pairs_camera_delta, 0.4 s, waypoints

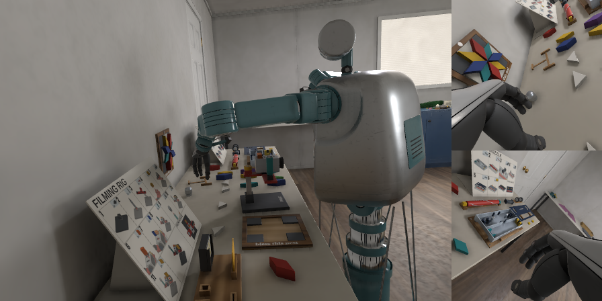R 414 -162 1508, 8 98 19, -17 -18 97, 31, tips 15 24 124, 24 69 126, 7 70 125. L -94 101 1217, 8 98 19, 55 11 -83, 52, tips 15 -13 124, 24 -80 125, 6 -80 125. Base. Camera 454, -8 -98 -19

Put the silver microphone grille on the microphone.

R: position x=+0 y=+0 z=+0 rotation rx=+0.0 ry=+0.0 rz=-0.1 grip=+1 thumb thumb_x=-1 thumb_y=+0 thumb_z=+0 index index_x=+0 index_y=+0 index_z=+0 middle middle_x=+0 middle_y=+0 middle_z=+0 | L: position x=+0 y=+0 z=+0 rotation rx=+0.1 ry=+0.0 rz=+0.1 grip=+1 thumb thumb_x=+0 thumb_y=+0 thumb_z=+0 index index_x=+0 index_y=-1 index_z=+0 middle middle_x=+0 middle_y=-1 middle_z=+0 | base forward=+10 left=+17 turn_left=-9.6
